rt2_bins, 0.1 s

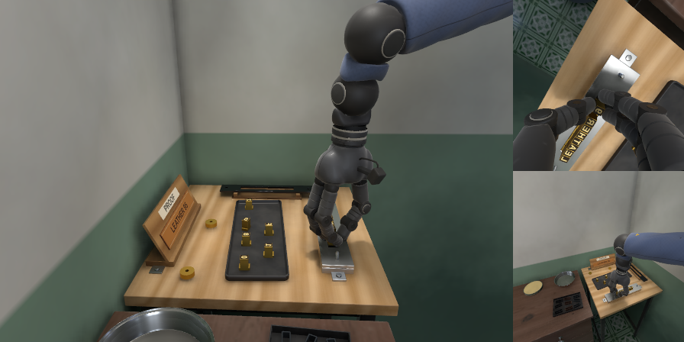R 771 -234 43, 3 4 -100, 47 88 5, 6, tips 0 -16 177, 15 9 177, -15 16 178. Base. Camera 529 341 406, 56 -75 -36, -80 -60 -1

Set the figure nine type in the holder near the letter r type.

0 128 128 128 128 128 128 235 128 127 128 128 129 128 128 129 128 128 128 128
